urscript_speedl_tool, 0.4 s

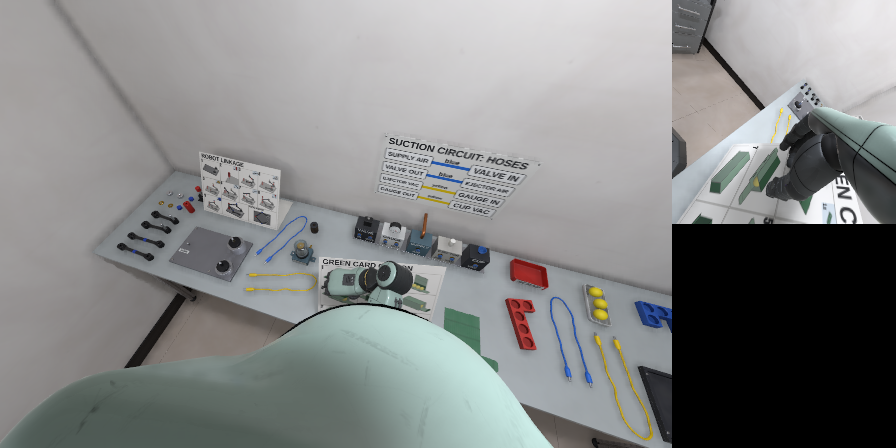R 20 790 278, 0 99 17, -99 -3 17, 41, tips 19 21 151, 25 96 153, 7 65 137, -17 69 139. Base. Head 20 55. Camera 991, 0 82 58, 100 0 0

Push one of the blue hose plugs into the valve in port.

speedl(in_tool([0.000, 0.000, 0.000, 0.00, 0.00, 0.00]), a=5)
rq_move(78)
set_thumb([0.003, -0.045, -0.009])
set_index([-0.005, 0.036, -0.010])
set_middle([0.003, -0.010, -0.067])
set_ring([0.006, -0.019, -0.101])
set_base([0.000, 0.000, 0.000])
set_head([0.00, 0.00])
